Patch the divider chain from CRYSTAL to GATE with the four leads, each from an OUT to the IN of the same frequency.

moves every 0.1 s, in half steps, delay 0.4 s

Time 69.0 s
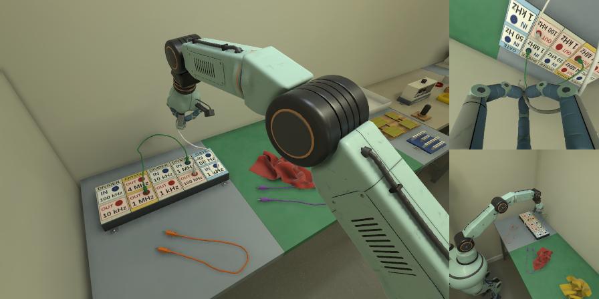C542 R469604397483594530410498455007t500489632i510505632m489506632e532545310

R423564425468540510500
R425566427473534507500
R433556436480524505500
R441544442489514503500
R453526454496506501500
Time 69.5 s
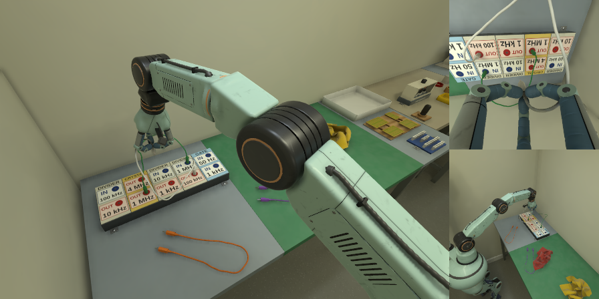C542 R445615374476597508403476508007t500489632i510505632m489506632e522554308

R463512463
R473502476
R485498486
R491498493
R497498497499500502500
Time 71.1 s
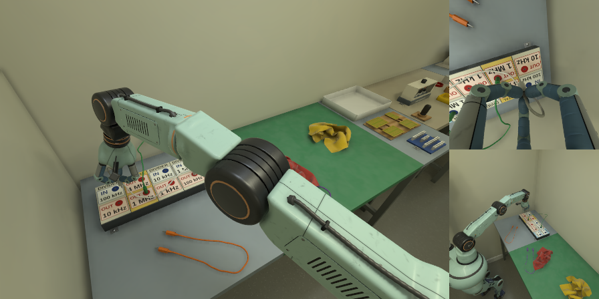C542 R425626355473596500407474526007t500489632i510505632m489506632e509567303

B519498500
hold
hold
hold
hold
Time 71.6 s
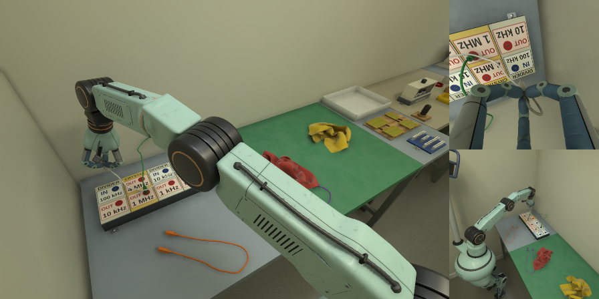C542 R408627371474596499407475527007t500489632i510505632m489506632e493567318

hold
hold
hold
R500510500
R500522500
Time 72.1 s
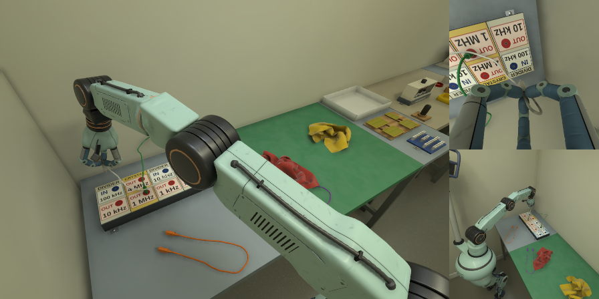C542 R407626371473596500407474526007t500489632i510505632m489506632e493567318

R501536498
R499544498
R498546499
R500544500
R500534500
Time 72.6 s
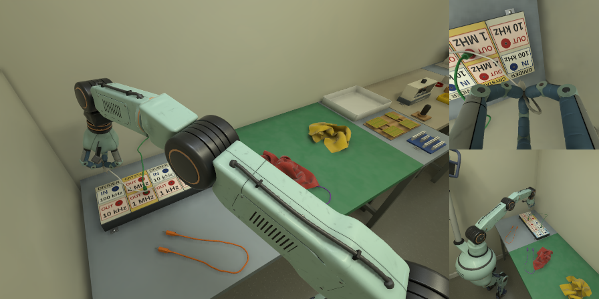C542 R407629371474596500407475526007t500489632i510505632m489506632e492567318

R500528500
R500518500
R500510500
R500504500
hold
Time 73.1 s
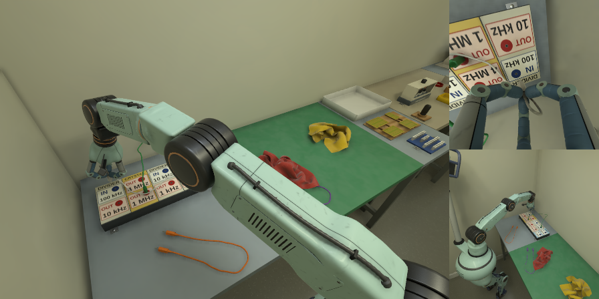C542 R407640371474596500407475526007t500489632i510505632m489506632e492569319

hold
R500500500
hold
hold
hold
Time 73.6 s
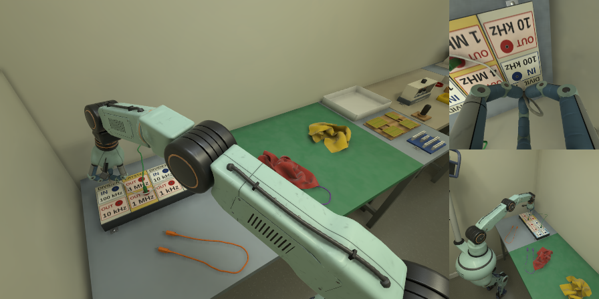C542 R407643371473596500407475526007t500489632i510505632m489506632e492570319

hold
R502500501
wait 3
R502506499499500498500
R503512497499500496500
R502516499
R500514500501500498500
R499512502
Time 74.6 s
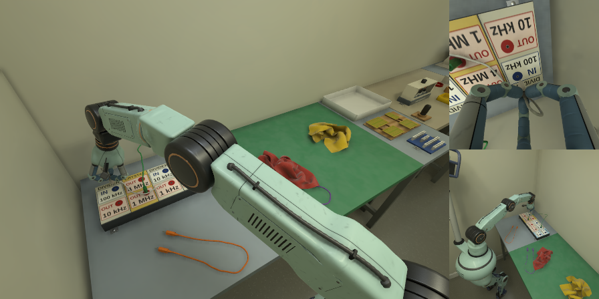C542 R407643371474596499407475526007t500489632i510505632m489506632e492570319

R499510504
R498508506
R496508505
R497508503
R499508502
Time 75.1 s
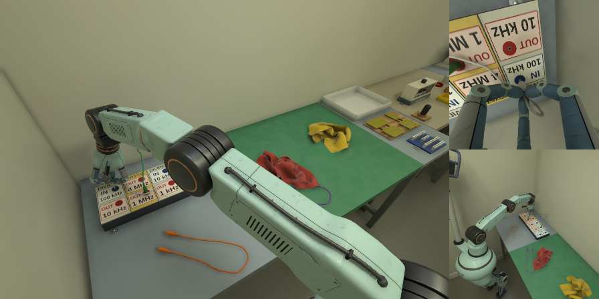C542 R408647371476597499406477526007t500489632i510505632m489506632e491573319

R500506500
R501506498
R501504498
hold
hold
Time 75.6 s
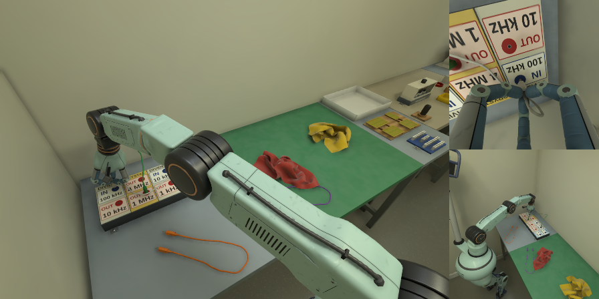C542 R407649372476597499406477526007t500489632i510505632m489506632e491577320

R500506500
R500508500
hold
hold
hold
R501500498
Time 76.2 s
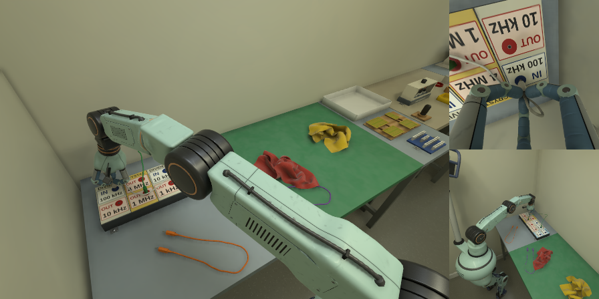C542 R408649372476597499406477526007t500489632i510505632m489506632e491576320

R501494498
R500492500502500501500
R500494500505500504500
R500496500509500507500
R502500501510500507500
R502504501
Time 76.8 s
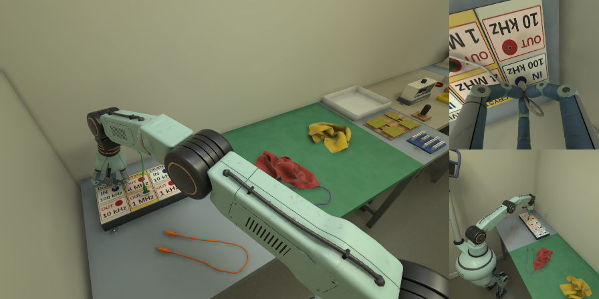C542 R408649372476597499406477527007t500489632i510505632m490506632e491576320

R500506500t500509495m514493489
R497506503
R496506507
hold
hold
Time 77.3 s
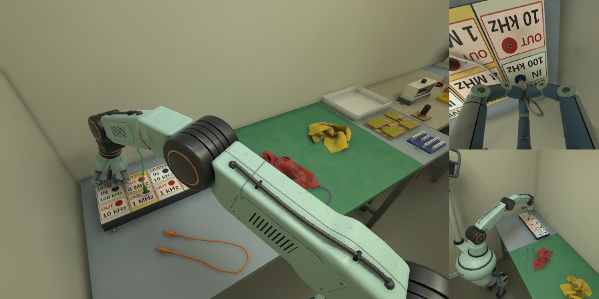C542 R408649372472596506407471525007t500489631i510505632m489506633e492567318

R500508500
R501510498
hold
R500512500
hold
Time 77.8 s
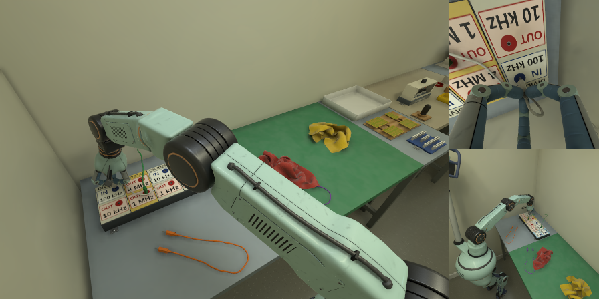C542 R407649373472596505407472525006t500490631i510506632m489506633e492569318

hold
R500502500
R500496500
R500494500502500501500
R501494498505500504500
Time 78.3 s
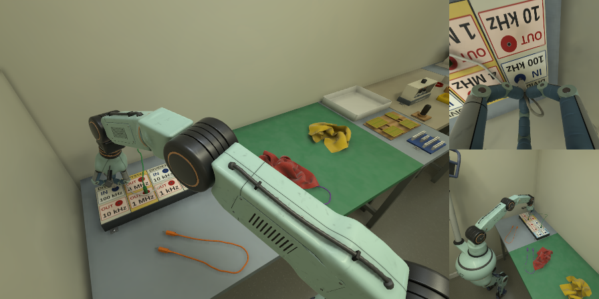C542 R407649372472596506408471525007t500490631i510506632m489507633e492568318

R501496498509500507500
R502502499509500507500
R502504501505500504500
R499506502
R496508505
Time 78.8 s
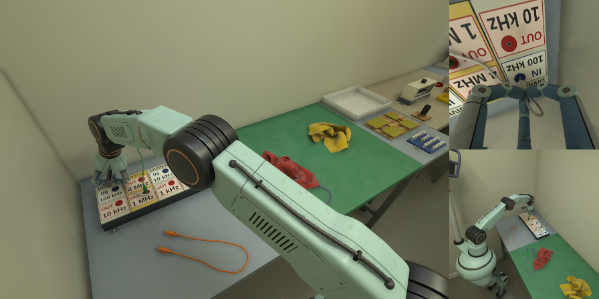C542 R407648372471595507408470524006t500490631i510506632m489506633e492566317

R496506507
R496504505502500501500
R499504504
R499506502
R502508501
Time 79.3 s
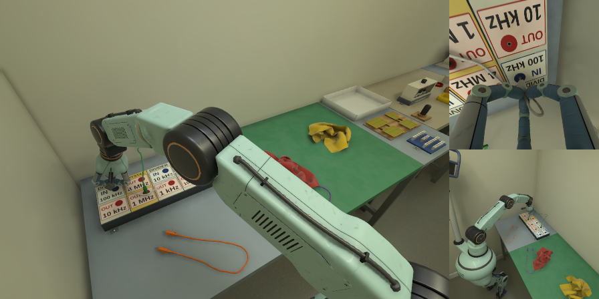C542 R408649372468594511409466523006t500490631i510506632m489506633e493562316

hold
R500508500
hold
hold
R499502502
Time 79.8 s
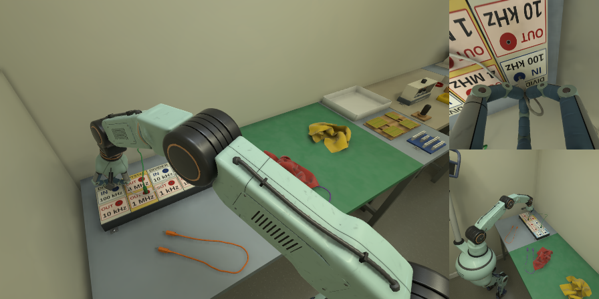C542 R407649373468594512409466523006t500490631i510506632m489506633e493562316

R499494502
R499494502
R500494500504500501500
R500498500505500504500
R501502498505500504500
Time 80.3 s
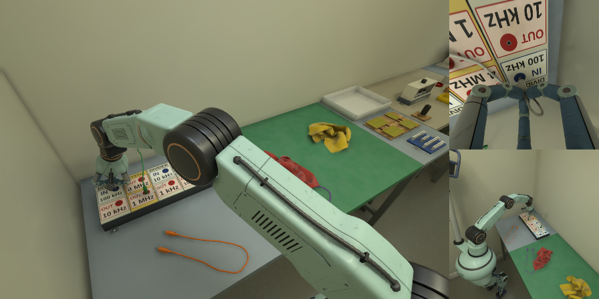C542 R407649372468594512409466523006t500490631i510506632m489506633e493562316

R500506500504500501500
R499508502
R496508505
R496506507
hold
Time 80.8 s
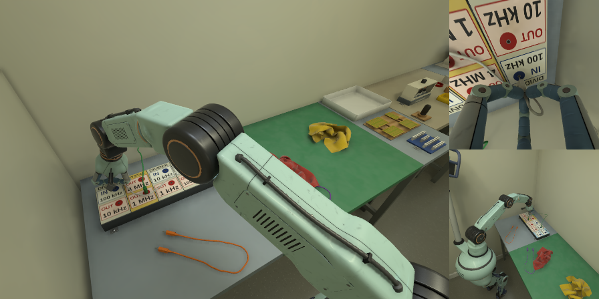C542 R407648372466593514409464522006t500490631i510506632m489506633e493559315

R499506504
R499508502
R502508501
R502510501
hold
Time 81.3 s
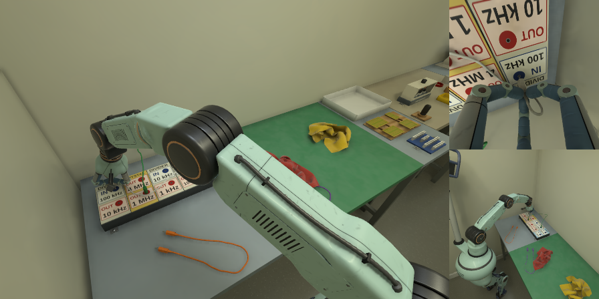C542 R407649373467593515409464521006t500490631i510506632m489506634e493561315

hold
R500506500505500504500
R501504498509500505500
R503504497513500506500
R503504497514500508500
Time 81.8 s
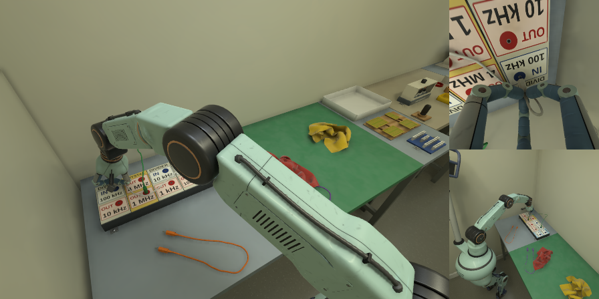C542 R407649373466593515409464521006t500491631i510507632m489506633e493560315

R503504497512500508500
R501504498510500507500
R501506498507500504500
R500508500
hold
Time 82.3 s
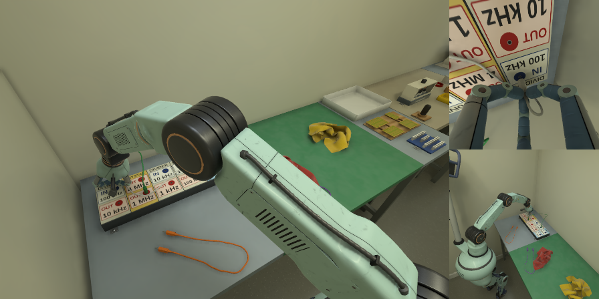C542 R408649372462590523411458518006t500491631i510507632m489506633e494555313

R499508502
hold
hold
R499508504t500510494i484490487m516491486
R499514504t500513491i480487482m521488480
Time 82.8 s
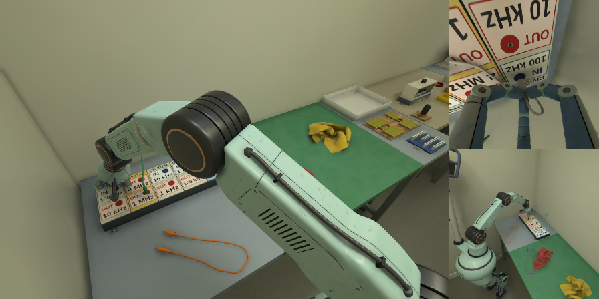C542 R408649372459587527413454516006t500491631i510507632m489506633e495552312

R499518502t500514490i479487481
R499524502m522488479
R499528502
R501530502t500513491
R501528504
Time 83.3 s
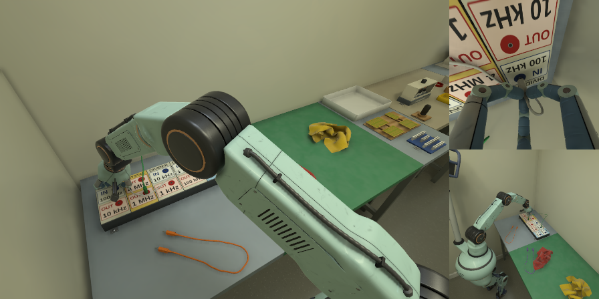C542 R408650372459587527413454516006t500491630i510507632m489506633e495553312

hold
R499530504
hold
hold
hold
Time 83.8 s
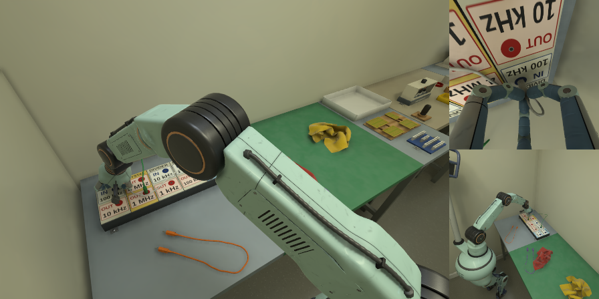C542 R408652371458586528413453515006t500492629i510508632m489507634e494553312

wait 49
R501514504499500498500t500512493
R501502502500500500500t500508496i483488486m517489484
R501498502t500497500i495495494m506496492
R504492501t500488503i506502499m495502498
R512474495t500487503i509504500m493505499
R524452488i509505501m491506501
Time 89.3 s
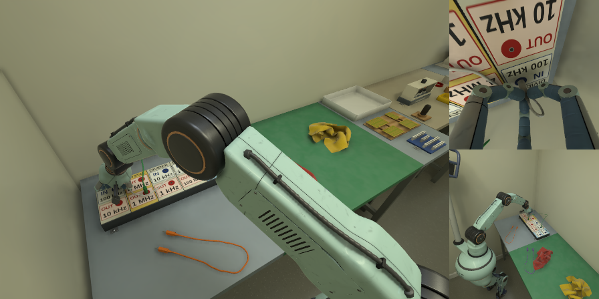C542 R408652371458586528413453515006t500493629i510508632m489507634e495553312

R535430479498500499500i505503501m495503501
R545414471494502500500i501501501
R561404467479508500500
R575406463464514502500
R588420454454520508500
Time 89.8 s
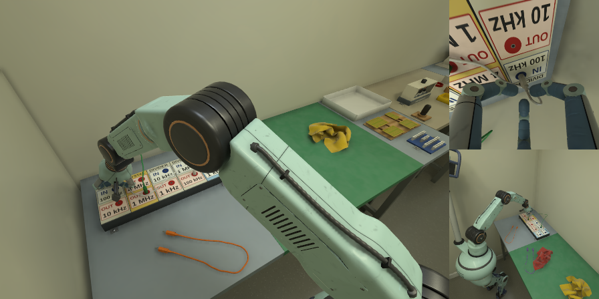C542 R410646370457586528413452515023t500480632i517510632m483510632e498547310

R600440447451526511500
R610468441451534513500
R613496438454540516500
R608528439460548518500
R599556442469550516500
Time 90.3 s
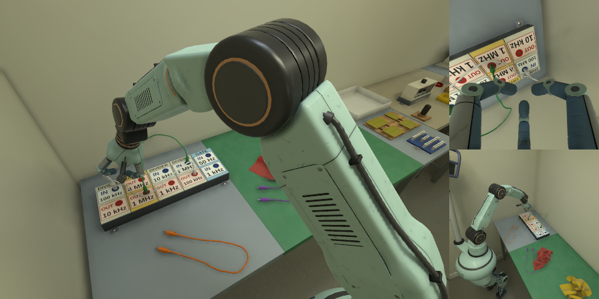C542 R428622360456589512418455534027t500478633i518511633m482510632e514525303

R579576454478548511500
R562590463484546506500
R545594473489540501500
R530594481494534498500
R516582488497524497500
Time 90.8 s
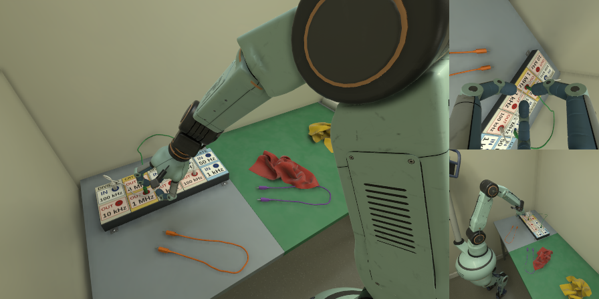C542 R457624343442582499448464577027t500478633i518511633m482510632e532512295

R505566495499514498500
R500546500
R498530499
R498516499
R498506499
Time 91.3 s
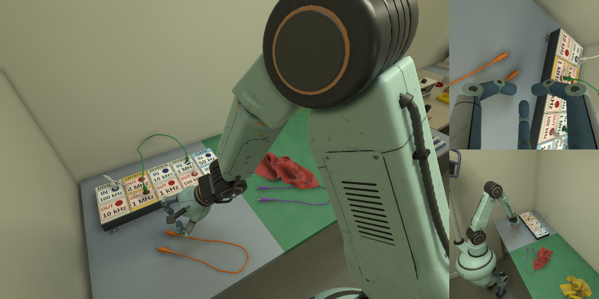C542 R467648336442581512478471593027t500478633i518511633m481510632e525518302

R498502499
hold
hold
R500502500
R492510498
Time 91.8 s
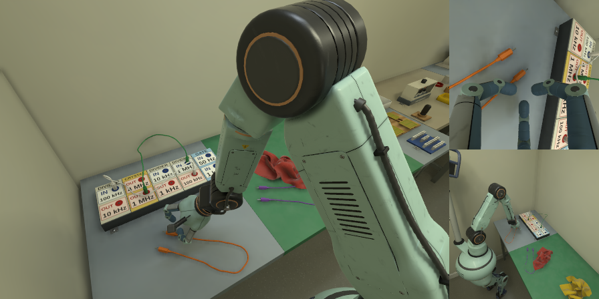C542 R467655336443581514480471594027t500478633i518511633m481510632e521523306

R485522494
R481532495
R481536495500498500500
R487534496
R494526498
R498518499
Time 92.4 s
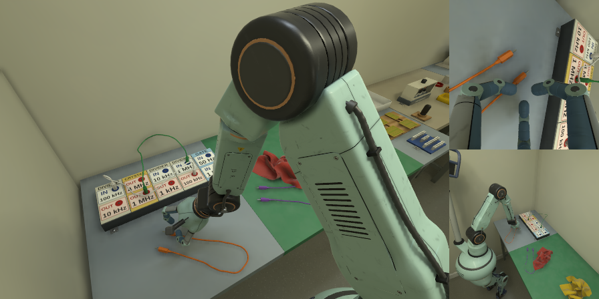C542 R465658335443581513480471594027t500478633i518511633m481510632e518525307

R500514500
R500508500
hold
Rt500500501
hold
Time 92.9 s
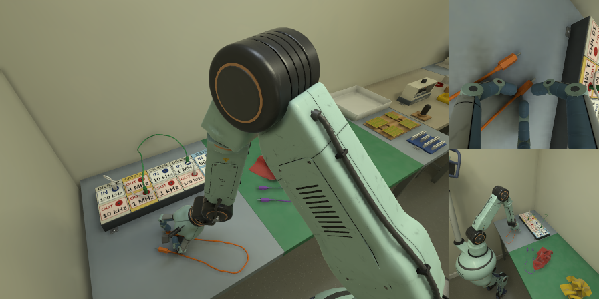C542 R462666335443581513480471593027t500478633i518511633m481510632e513531310

Rm500499501
R499506502
Rt500505500i496497499m504497500
R499502504i496497500
R498500506t500505500i496497500m504497500
R498502506t500504500i496497500m504497500
R499504502t500504500i496497500m504498500
R500506500t500504500i495497500m504497500
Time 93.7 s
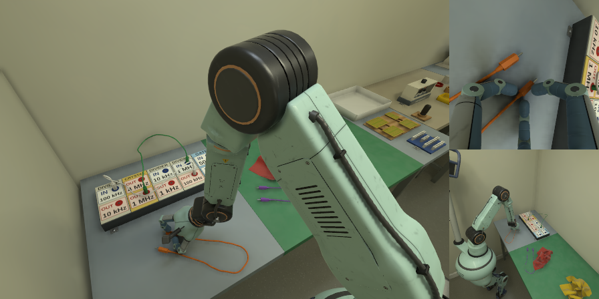C542 R462666335443581513480471594024t500480633i517511633m483511633e512532311

R500506500t500504500i495498500m504497500
Rt500501499i497498498m503498498
R500508500t500503497i495497496m504497496
hold
Ri496498498
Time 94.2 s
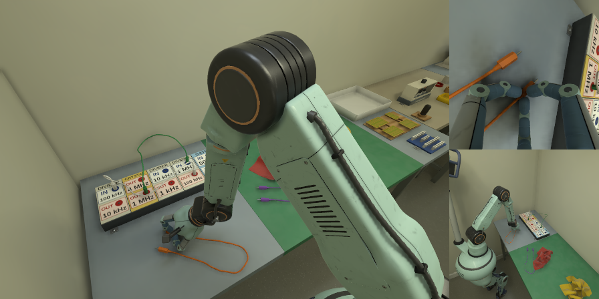C542 R462667335443581513480471593010t500487633i512506633m489507633e512532311

R500500500m504496496
R500492500m505495496
R500484500t500504497m506495495
R500478500t500505496i497499499m507495494
R500474500i497498499m507495494
R500472500t500506495i496498498m508494493
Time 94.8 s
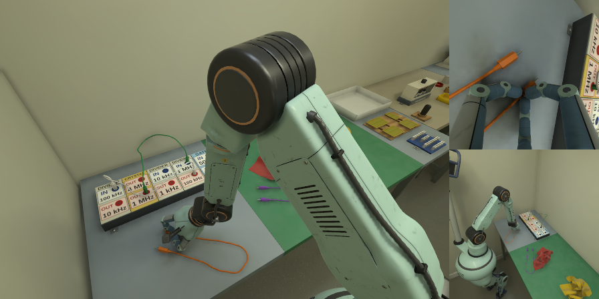C542 R462667335443581513480471593008t500488632i509505630m489507633e512532311

R500472500t500506497i493496495m508495494
R499474502
R499482502
R500488500t500506497m508494495
Ri495497498
